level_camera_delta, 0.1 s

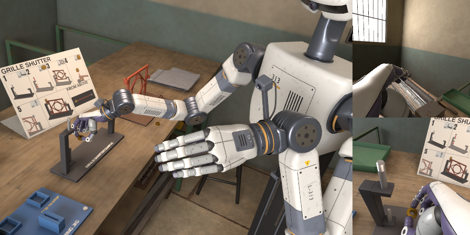R -261 696 928, -27 87 -41, -84 0 54, 8, tips 18 30 107, 18 62 108, 6 44 64, -10 42 57, -22 41 52. L 51 341 458, -78 58 23, 54 42 73, 96, tips 15 12 123, 21 -106 124, 4 -106 125, -13 -107 122, -28 -104 102. Camera 811, 7 51 86, 99 -14 0

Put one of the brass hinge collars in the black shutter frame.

R481502477499498500492t500504498i501493497m500500499r500500500l500501499 L500500500500500500500
